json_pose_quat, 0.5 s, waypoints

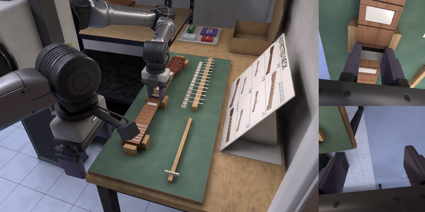R 380 -300 274, 0 0 -100, 0 -100 0, 94. L 364 172 82, 0 1 -100, 100 -2 0, 33. Base. Camera 606 -572 638, -23 75 -62, 96 29 -1
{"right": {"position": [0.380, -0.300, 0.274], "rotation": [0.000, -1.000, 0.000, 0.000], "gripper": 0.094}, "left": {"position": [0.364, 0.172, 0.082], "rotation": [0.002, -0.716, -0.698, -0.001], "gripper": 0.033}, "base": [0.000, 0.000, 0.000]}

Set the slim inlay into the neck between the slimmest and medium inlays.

{"right": {"position": [0.381, -0.300, 0.274]}, "left": {"position": [0.364, 0.172, 0.076], "rotation": [0.009, -0.716, -0.699, -0.006], "gripper": 0.027}}
